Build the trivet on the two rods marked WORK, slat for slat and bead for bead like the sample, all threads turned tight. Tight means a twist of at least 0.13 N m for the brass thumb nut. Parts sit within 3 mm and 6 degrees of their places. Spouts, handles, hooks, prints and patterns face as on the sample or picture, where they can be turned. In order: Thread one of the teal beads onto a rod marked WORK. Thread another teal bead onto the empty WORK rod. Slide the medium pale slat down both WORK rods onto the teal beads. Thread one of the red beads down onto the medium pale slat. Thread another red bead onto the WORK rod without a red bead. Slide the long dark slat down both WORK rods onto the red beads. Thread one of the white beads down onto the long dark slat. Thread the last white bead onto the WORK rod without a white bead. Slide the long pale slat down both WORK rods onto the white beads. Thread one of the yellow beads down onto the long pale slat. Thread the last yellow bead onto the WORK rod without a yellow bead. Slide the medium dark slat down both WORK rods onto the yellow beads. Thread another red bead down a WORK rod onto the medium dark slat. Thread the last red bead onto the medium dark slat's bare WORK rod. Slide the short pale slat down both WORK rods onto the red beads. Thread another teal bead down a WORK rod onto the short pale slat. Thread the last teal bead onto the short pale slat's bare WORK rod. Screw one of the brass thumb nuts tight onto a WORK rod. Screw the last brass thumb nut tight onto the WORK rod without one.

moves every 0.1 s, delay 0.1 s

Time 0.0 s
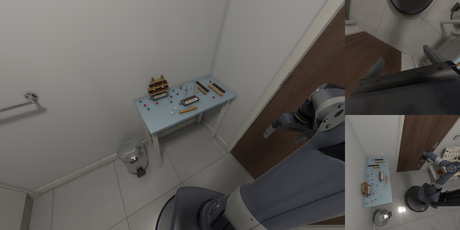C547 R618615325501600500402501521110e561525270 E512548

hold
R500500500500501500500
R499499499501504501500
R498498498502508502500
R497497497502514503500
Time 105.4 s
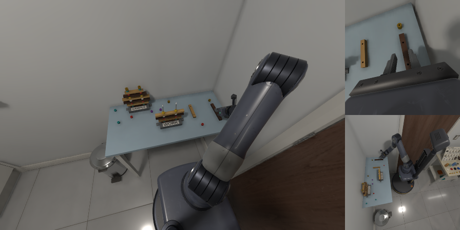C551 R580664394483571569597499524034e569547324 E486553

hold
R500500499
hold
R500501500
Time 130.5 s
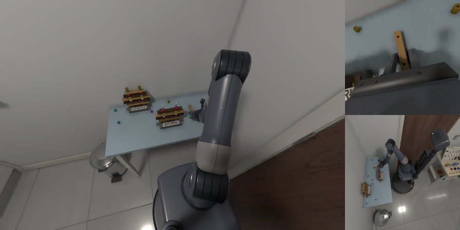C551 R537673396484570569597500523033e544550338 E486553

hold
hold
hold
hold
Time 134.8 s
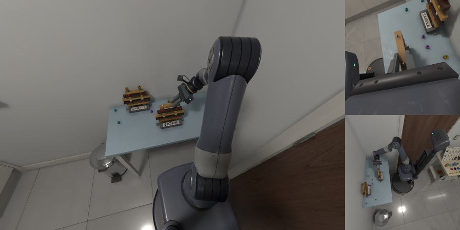C551 R499633376431571485477499597018e535535322 E486553

R500503499
hold
hold
hold
R510490502
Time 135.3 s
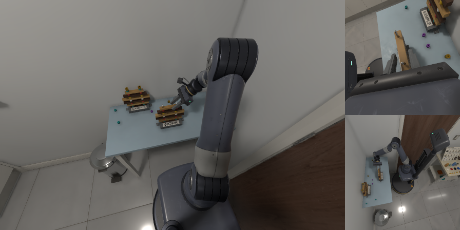C551 R499635376431571485477499597033e535536324 E486553

R517480503500499500500
R512473501500498500500
R498472498500497500500
R476481492500495501500
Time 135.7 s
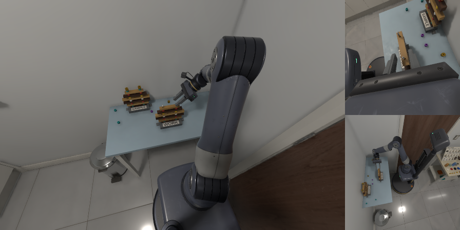C551 R503625376432571483475499597033e536533319 E486553

R456492488500494501500
R446501487500495500500
R446504489500495500500
R446508491500495501500
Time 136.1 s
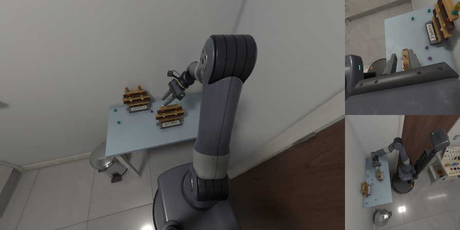C551 R481624371433571477467499594033e527532318 E486553

R446512494500496501500
R448515496
R449518497500498501500
R451521499
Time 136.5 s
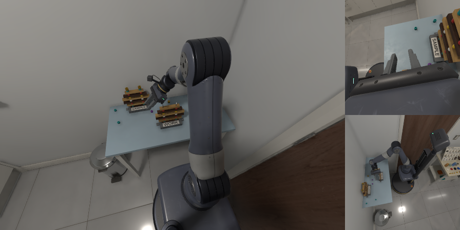C551 R458631369434570474462499592033e516537322 E486553

R451524502500499500500
R452526503
R453527503
R453527503501500500500
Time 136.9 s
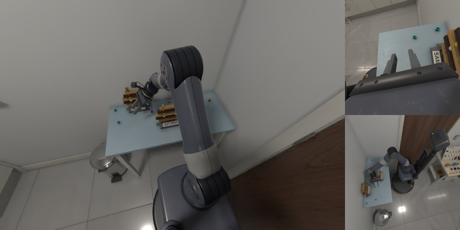C551 R436642370435570472460499592033e503546329 E486553

R454527503
R454527503500499500500
R456526504
R462525503
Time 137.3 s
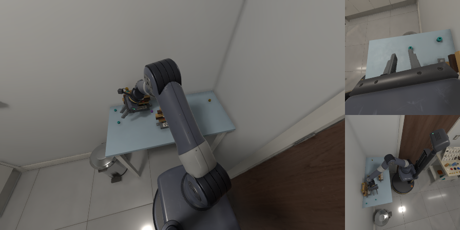C551 R415654371436571471459500591033e490559335 E486553

R472522502
R482520501
R490518501
R496510500
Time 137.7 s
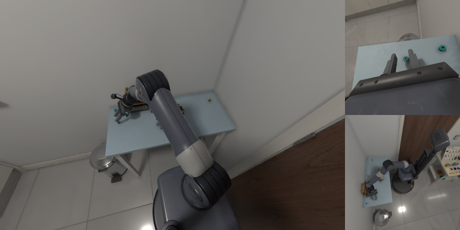C551 R406662372435571471459500591033e484566337 E486553

R500503500
hold
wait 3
R502498499
hold
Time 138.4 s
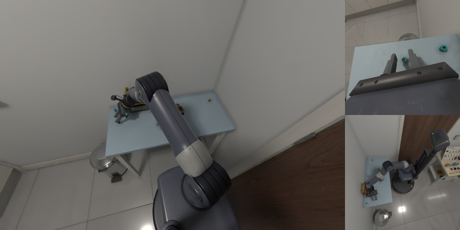C551 R405664372435571472459499591033e483569337 E486553

R502498499
hold
hold
R501509499
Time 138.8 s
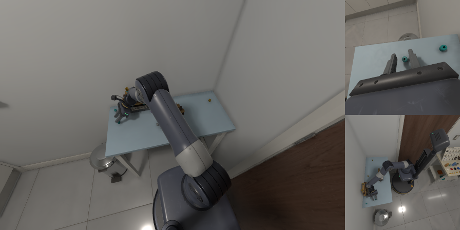C551 R406664372435571472459499591033e483568337 E486553

R501518499500499500500
R501519499
R501515499
R501509499
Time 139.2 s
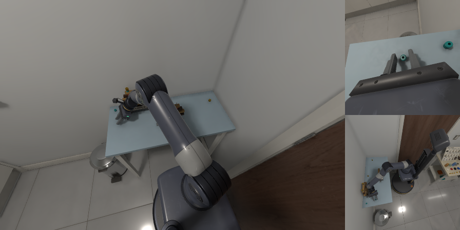C551 R406671372435571471459499591033e482572339 E486553

hold
hold
R501499500501500500466
hold
hold
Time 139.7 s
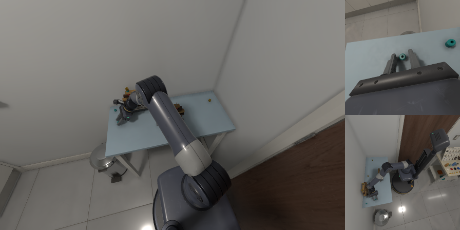C551 R406673372435571472459499591033e481574340 E486553

hold
hold
hold
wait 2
R506487497500497500500
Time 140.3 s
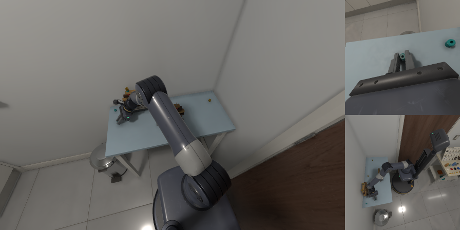C551 R406673372436571472459499591016e481574340 E486553

R513475495500494500500
R522472492500489500500
R529476489500484500500
R534479487499481500500
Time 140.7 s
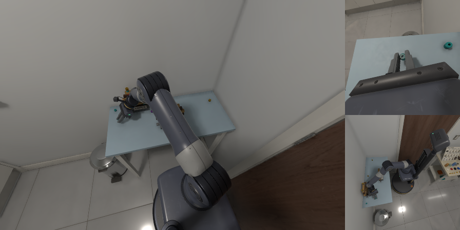C551 R412664369440571464448499585016e486567338 E486553

R535481487499480500500
R535482487500480500500
R536482487500480500500
R536482487500480500500
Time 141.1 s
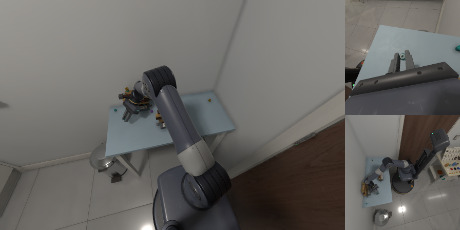C551 R425657365451571450428499569016e490563338 E486553

R536482487500480500500
R535482487500480500500
R536482487500480499500
R535482488500480499500
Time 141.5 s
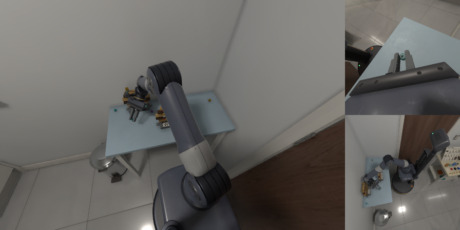C551 R441649359467571438411498545016e494558337 E486553

R535482488499480500500
R533484490499480500500
R533484493500480500500
R530485496500480500500
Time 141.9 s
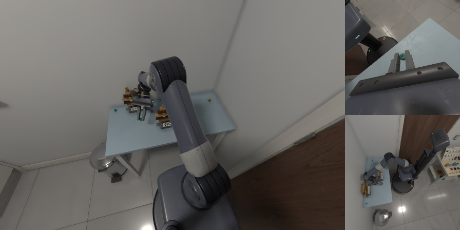C551 R457641355490571431401499513016e498552334 E486553

R529486497500480499500
R528487499500480499500
R527487501500480500500
R526488503500481500500
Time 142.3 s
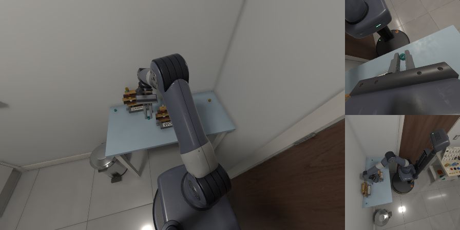C551 R470635354511571431401499483016e499550332 E486553

R525488505500481500500
R524489506500480500500
R523489507500480500500
R522490508500481500500
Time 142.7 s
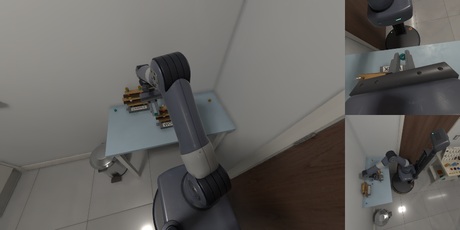C551 R479631356529572436409499458016e499548330 E486553

R522490509501481500500
R521491510501481499500
R520491511500480499500
R520491512500480500500
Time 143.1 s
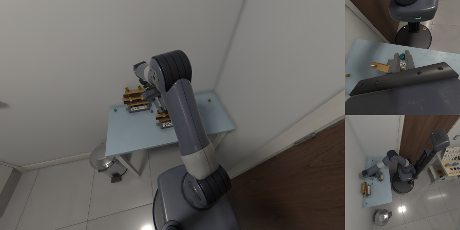C551 R488627361546572448425500434016e499546327 E486553

R520491513500481500500
R519492514500481500500
R518492514500481500500
R517493514500481500500
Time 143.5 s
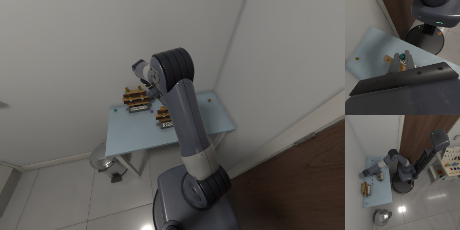C551 R498623368561571466451500413016e501542323 E486553

R517494515501481500500
R517497515501481500500
R516499514500482500500
R512504510500487499500
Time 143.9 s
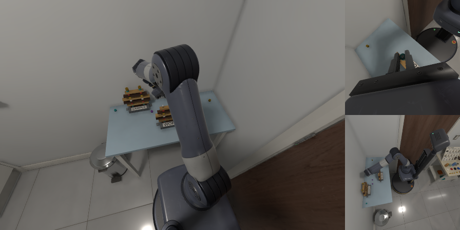C551 R504621374568571483475500403016e503539321 E486553

R508508506500492500500
R504506502500496500500
hold
hold
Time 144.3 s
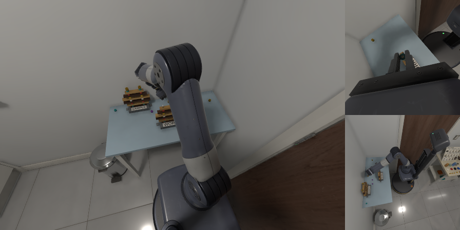C551 R507624377570571492488500401016e503539320 E486553

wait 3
R500500500
hold
R501500499
hold
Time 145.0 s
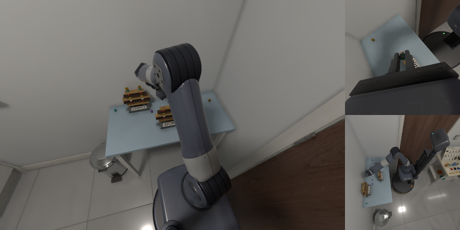C551 R507624377570571492488500401016e503539320 E486553

hold
R501504500
R501508500
R501511499501500500500
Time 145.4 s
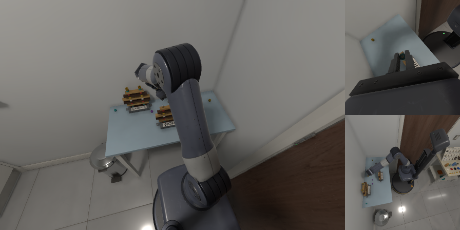C551 R507625377570571492489500401016e503539320 E486553

R501513499
R501513499
R501512499500500501518
R501507499
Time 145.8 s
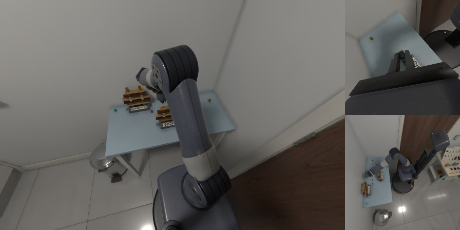C551 R507631377570571492489501401016e502541322 E486553

hold
hold
hold
hold
R491491500500499500500
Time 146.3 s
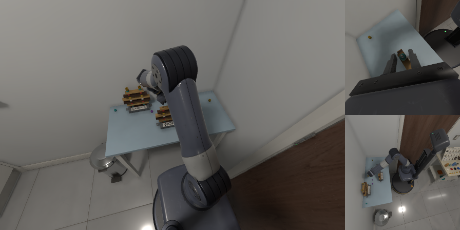C551 R507632377570571493489501401034e502541323 E486553

R481483501500498500500
R473480499500495500500
R469481497500492500500
R464483494500487501500
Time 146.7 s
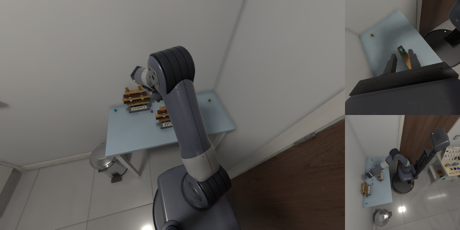C551 R498625377570571496494501400034e498540319 E486553

R461487492500483501500
R459492492500482501500
R461496495500482501500
R461499499500482501500
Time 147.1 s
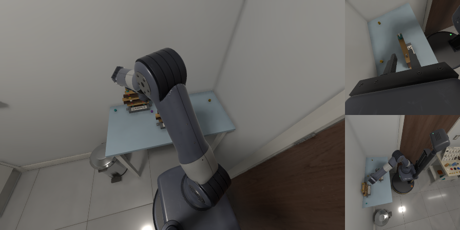C551 R482621374568572511516501401034e493539313 E486553

R460502500500482500500
R460506503500482500500
R460509506500482501500
R459512509500481501500
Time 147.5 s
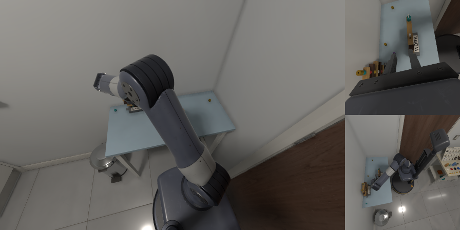C551 R464622374563572530542500409034e486541310 E486553

R458516511500481500500
R458520514500482500500
R459523517500482500500
R459524519501481500500
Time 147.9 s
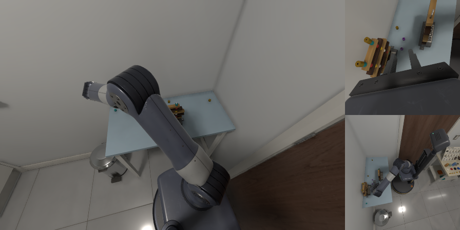C551 R443630380551572547568500427034e475551311 E486553

R458525519501481501500
R458525519501481501500
R458526519501482500500
R458526519501481500500
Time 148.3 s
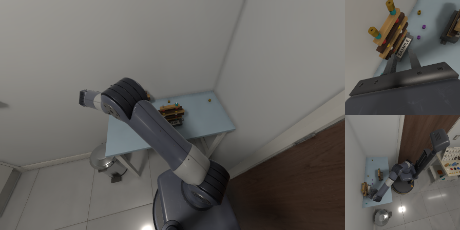C551 R424641388535571561586500449034e466563314 E486553

R458525519500481501500
R459525518500482501500
R462525517501483501500
R467523515501485501500
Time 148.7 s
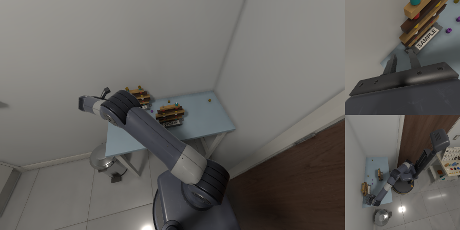C551 R405653396518571568597500475034e459577317 E486553

R475521512501489501500
R485519508501493500500
R492517505500495500500
R497509502
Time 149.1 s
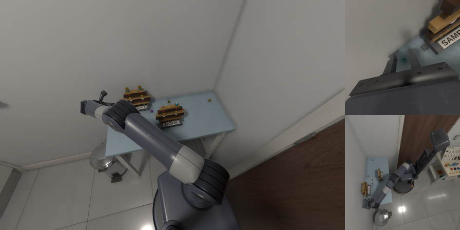C551 R395661400508570571599500488034e457586319 E486553

hold
hold
hold
hold
R501509499
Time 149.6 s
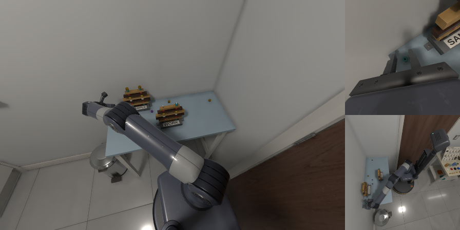C551 R394664401507570571600500491034e456588320 E486553

R501518499
R501520499
R501515500
R502509499
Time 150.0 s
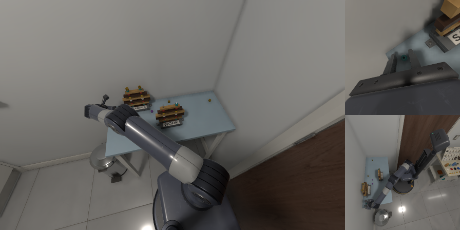C551 R394670401507571571600500490034e455592320 E486553

hold
R501499499
R501499500500500501466
hold
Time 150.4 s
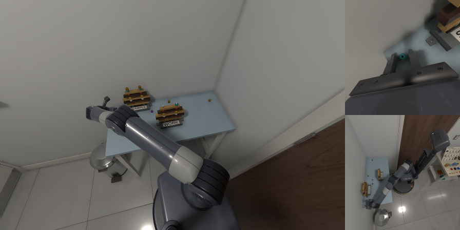C551 R394673401506571571600501490034e455593320 E486553

hold
hold
hold
hold
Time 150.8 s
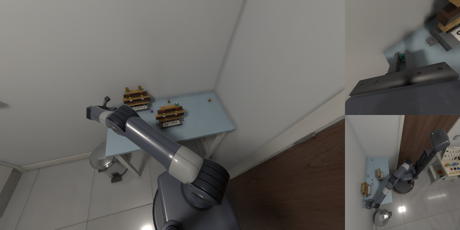C551 R394673401506571571600501490016e455593320 E486553

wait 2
R505487497500501500500
R511476495500502500500
R523472490500504500500
R534474486500506500500
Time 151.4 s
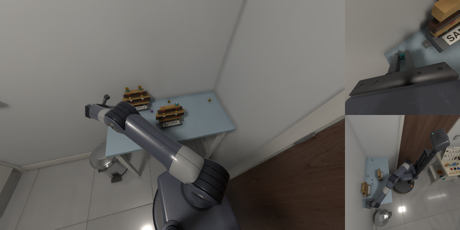C551 R397666400507571571599501488016e456587320 E486553

R541475482500507500500
R545477481500508499500
R548476481500509499500
R547476482500509500500
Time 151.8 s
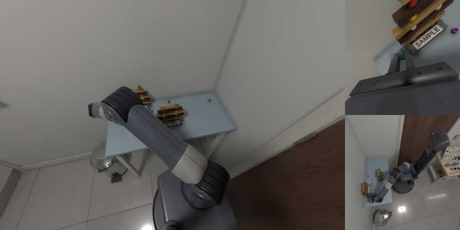C551 R418655391516570569597501477016e466563315 E486553

R548476483500510500500
R548476484500511499500
R548475485500511499500
R548475486499511500500
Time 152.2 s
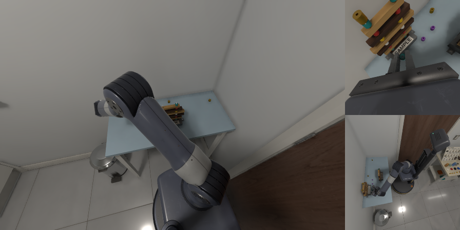C551 R436646385525570567593501464016e474552311 E486553

R548475487499511500500
R549475488500512500500
R548475489500513500500
R548474490500512500500
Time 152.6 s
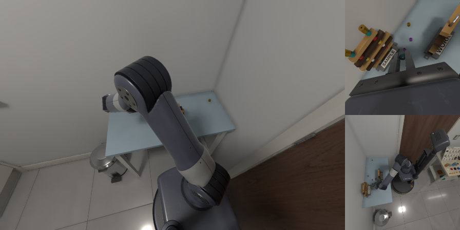C551 R459634379537571561585501447016e489538305 E486553

R548474490500512499500
R547475490500512499500
R542479491500511500500
R537485493500510500500
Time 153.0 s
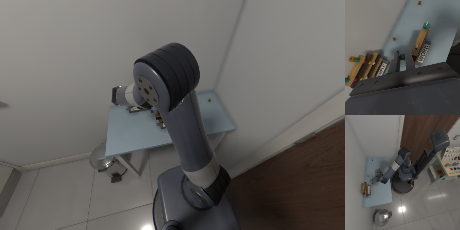C551 R477625376546571554576501435016e498531301 E486553

R527496494499508500500
R518505496500505500500
R509505499
hold
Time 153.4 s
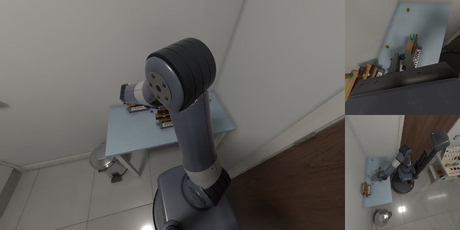C551 R487624374551571549569501427016e504529299 E486553

hold
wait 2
R501504499
R501508499499500500500
R501511500
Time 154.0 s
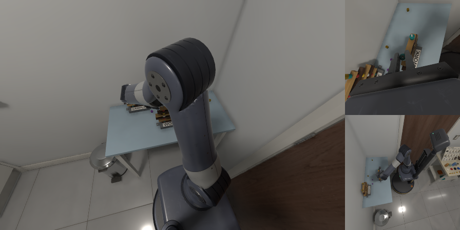C551 R487625374551571549569501428016e503529300 E486553

R501512500
R501513500
R501512500500500500517
R501507500
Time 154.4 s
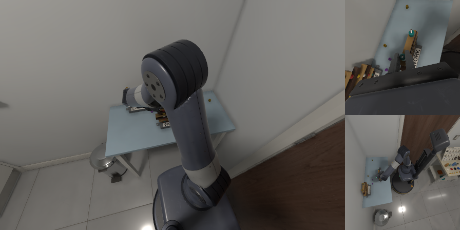C551 R487630374551571549569501428016e501531302 E486553

R501502499
hold
hold
hold
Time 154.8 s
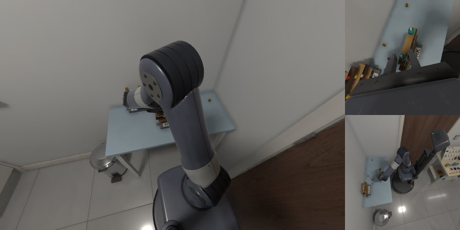C551 R488632374551571549569500427033e500531303 E486553

R496488496500501501500
R494479495499504502500
R507482509497509504500
R524492527495513506500
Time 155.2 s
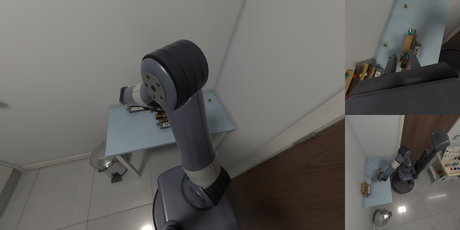C551 R487626375552573544564501423033e503530302 E486553

R534500537495516507500
R537504537496516507500
R538507535496515508500
R540509534496516509500
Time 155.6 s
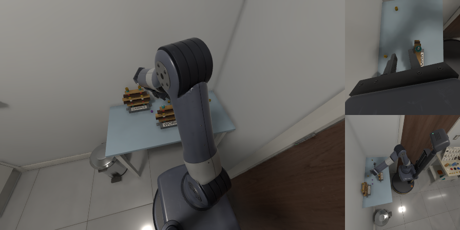C551 R503627391551582525544501410033e508534314 E486553

R541512531497516509500
R542514529497516509500
R543515526498516510500
R543517523499515510500
